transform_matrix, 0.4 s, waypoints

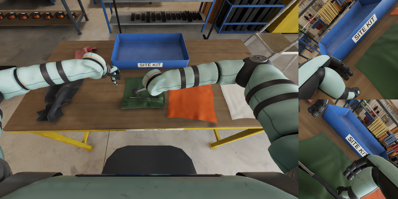R 449 -5 72, 0 2 -100, 100 0 0, 25, tips 13 20 104, 18 59 105, 4 58 105. L 494 169 92, -5 -7 -100, -100 8 5, 27, tips 12 -20 104, 18 -59 105, 3 -60 105. Base. Head 0 55. Camera 100 1 556, 52 0 -86, 0 -100 0
right matrix: -0.003 1.000 -0.002 0.449 1.000 0.003 0.016 -0.005 0.016 -0.002 -1.000 0.072; gripper: 0.025; thumb: 0.013 0.020 0.104; index: 0.018 0.059 0.105; middle: 0.004 0.058 0.105
left matrix: -0.077 -0.996 -0.054 0.494 -0.994 0.080 -0.070 0.169 0.074 0.048 -0.996 0.092; gripper: 0.027; thumb: 0.012 -0.020 0.104; index: 0.018 -0.059 0.105; middle: 0.003 -0.060 0.105
base: 0.000 0.000 0.000
head: 0.000 0.959

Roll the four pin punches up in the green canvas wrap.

right matrix: -0.016 1.000 -0.003 0.459 1.000 0.016 0.024 -0.008 0.024 -0.003 -1.000 0.072; gripper: 0.027; thumb: 0.013 0.020 0.105; index: 0.018 0.060 0.106; middle: 0.004 0.059 0.105
left matrix: -0.077 -0.996 -0.050 0.499 -0.994 0.080 -0.070 0.165 0.074 0.044 -0.996 0.090
